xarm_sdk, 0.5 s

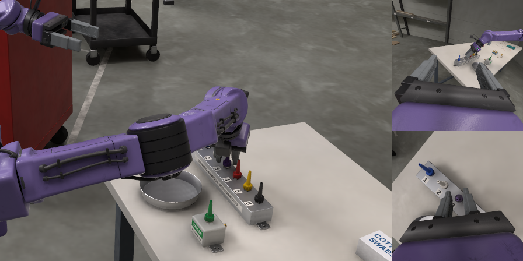R 659 -1 62, 33 40 -86, 78 -62 1, 28. L 427 358 241, 74 -67 -10, -67 -74 0, 94. Camera -23 -1131 819, 41 78 -47, 90 -43 8
right.set_servo_cartesian([659.3, -1.4, 62.4, 179.1, -31.1, 51.8])
right.set_gripper_position(251)
left.set_servo_cartesian([426.8, 357.7, 241.4, -179.6, -84.0, -42.4])
left.set_gripper_position(850)

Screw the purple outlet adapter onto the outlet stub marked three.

right.set_servo_cartesian([657.9, -2.7, 61.3, 179.8, -31.7, 92.4])
left.set_servo_cartesian([427.0, 358.0, 241.1, -179.7, -84.0, -42.3])
